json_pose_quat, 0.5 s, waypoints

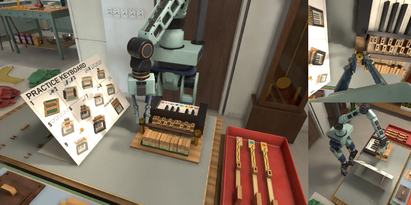R 567 40 104, 3 0 -100, -42 91 -1, 23. Base. Camera 1144 308 579, -79 -30 -54, -35 94 0
{"arm": {"position": [0.567, 0.040, 0.104], "rotation": [0.013, -0.212, 0.977, -0.002], "gripper": 0.023}, "base": [0.000, 0.000, 0.000]}

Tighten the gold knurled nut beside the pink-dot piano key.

{"arm": {"rotation": [0.014, -0.259, 0.966, -0.006], "gripper": 0.034}}
